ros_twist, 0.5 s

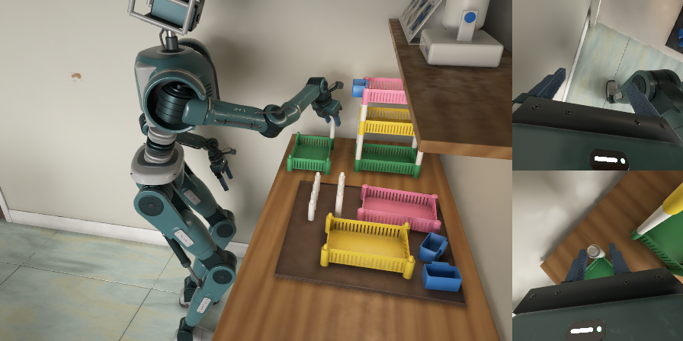R 607 162 926, 43 35 -83, 63 -77 0, 40. L 167 331 560, 35 -11 -93, -17 -98 6, 110. Base. Camera 223 -1310 1554, 4 87 -50, 100 -6 -2

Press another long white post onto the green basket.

right_twist: {linear: {x: -0.087, y: -0.190, z: 0.029}, angular: {x: -0.03, y: 0.05, z: -0.39}}
right_gripper: {position: 0.040}
left_twist: {linear: {x: 0.000, y: 0.000, z: 0.000}, angular: {x: 0.00, y: 0.00, z: 0.00}}
left_gripper: {position: 0.110}
cmd_vel: {linear: {x: 0.000, y: 0.000}, angular: {z: 0.000}}
